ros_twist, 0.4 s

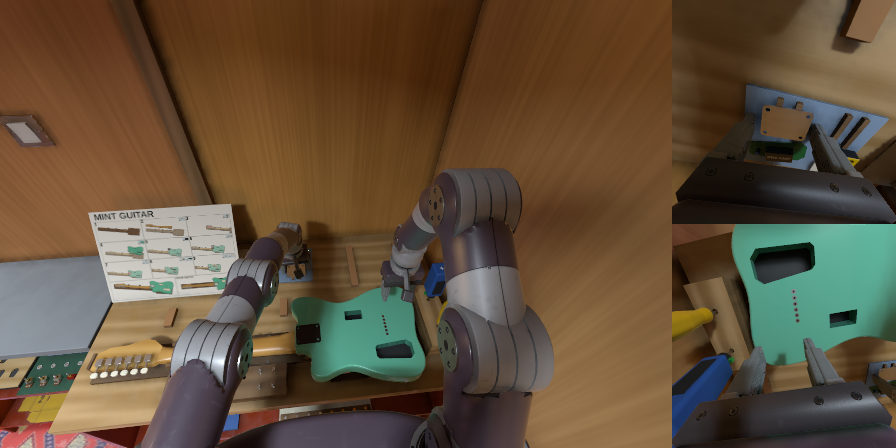R 436 -217 161, 1 0 -100, 0 100 0, 54. L 655 66 27, 20 0 -98, -2 100 0, 76. Base. Camera 26 -9 843, 71 -7 -70, -10 -99 0

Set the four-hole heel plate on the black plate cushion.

right_twist: {linear: {x: 0.000, y: 0.000, z: 0.000}, angular: {x: 0.00, y: 0.00, z: 0.00}}
right_gripper: {position: 0.054}
left_twist: {linear: {x: 0.001, y: 0.001, z: -0.001}, angular: {x: 0.00, y: 0.00, z: 0.00}}
left_gripper: {position: 0.058}
cmd_vel: {linear: {x: 0.000, y: 0.000}, angular: {z: 0.000}}
